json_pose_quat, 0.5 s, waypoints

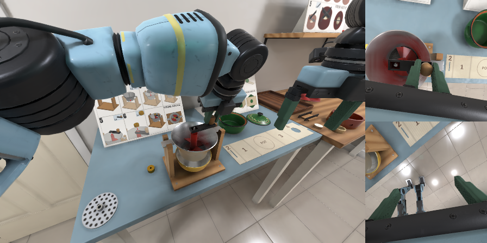R 461 -285 263, 0 0 -100, 0 -100 0, 110. L 571 -94 205, 36 7 -93, 25 -97 2, 22. Head 0 34. Camera 228 0 428, 83 0 -56, 0 -100 0
{"right": {"position": [0.461, -0.285, 0.263], "rotation": [0.000, -1.000, 0.000, -0.001], "gripper": 0.110}, "left": {"position": [0.571, -0.094, 0.205], "rotation": [0.013, -0.974, -0.124, -0.186], "gripper": 0.022}, "head": [0.001, 0.596]}

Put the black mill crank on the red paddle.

{"left": {"position": [0.571, -0.096, 0.197], "rotation": [0.014, -0.976, -0.120, -0.181], "gripper": 0.000}, "head": [0.003, 0.594]}
